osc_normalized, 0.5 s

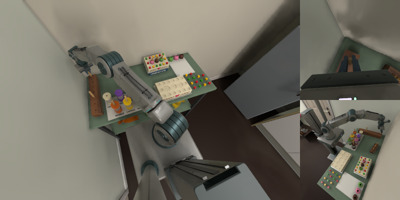R 729 395 114, 30 16 -94, 48 -88 0, 13. Base. Camera -15 128 734, 45 -17 -88, -35 -94 0

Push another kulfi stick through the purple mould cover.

[-0.013, -0.005, 0.355, 0.000, 0.000, 0.000, 0.86, 0.000, 0.000, 0.000]
